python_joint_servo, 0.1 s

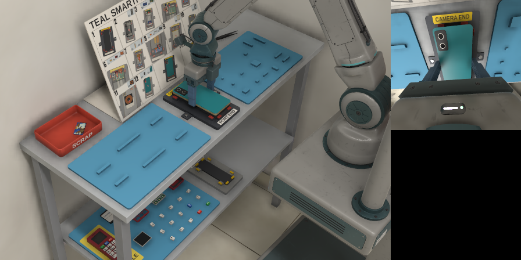R joints -8 28 11 116 -8 38 19, 489 126 41, -1 0 -100, 8 -100 0, 74. Torso joints 493. Base. Camera -347 1124 1134, 47 -55 -69, -74 -67 4
arm.servo_j([-0.132, 0.488, 0.186, 2.019, -0.136, 0.656, 0.328])
arm.gripper.move(0.074)
torso.move(0.493)
base.move(0.000, 0.000, 0.000)

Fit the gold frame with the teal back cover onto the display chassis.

arm.servo_j([-0.133, 0.499, 0.184, 2.019, -0.137, 0.648, 0.328])
arm.gripper.move(0.065)
